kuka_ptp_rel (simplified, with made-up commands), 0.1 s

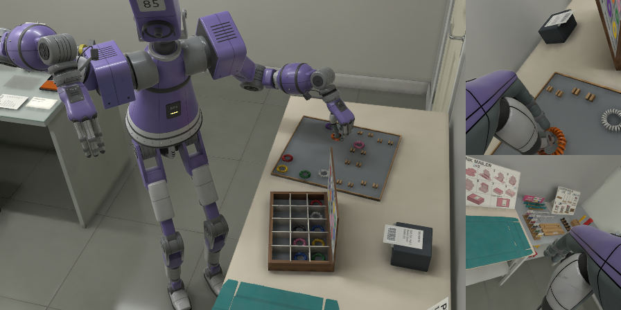R joints 17 126 28 101 116 -71 27, 431 -321 572, 0 0 -100, 100 0 0, 96, tips 15 -12 123, 21 106 124, 4 106 125, -13 107 122. L joints -12 29 54 111 55 -71 -17, 266 536 126, 3 1 -100, -97 -24 -3, 0, tips 15 -37 124, 16 -56 125, 7 -44 68, -10 -41 61. Torso joints 490. Base. Camera 1574 -434 1397, -71 30 -64, 43 90 -6

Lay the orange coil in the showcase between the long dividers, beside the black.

L: PTP_REL {A1 0.44, A2 -2.06, A3 -2.57, A4 4.00, A5 -3.44, A6 0.15, A7 3.04}
